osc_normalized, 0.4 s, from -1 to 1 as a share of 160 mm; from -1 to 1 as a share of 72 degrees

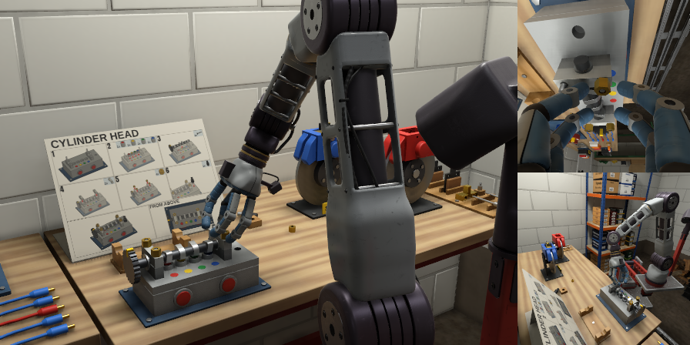R 512 -395 139, 46 15 -87, -35 94 -2, 32, tips 18 -24 147, 18 24 147, -18 21 146, -18 -21 147. Base. Camera 550 650 591, -11 -95 -30, -99 12 -1

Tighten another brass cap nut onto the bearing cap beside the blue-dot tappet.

[-0.098, -0.132, 0.194, -0.001, 0.000, 0.100, 0.55, -0.001, 0.006, 0.002, 0.000, 0.000, 0.000, 0.000, 0.000, 0.000, 0.000, 0.000, 0.000, 0.000, 0.000, 0.000]
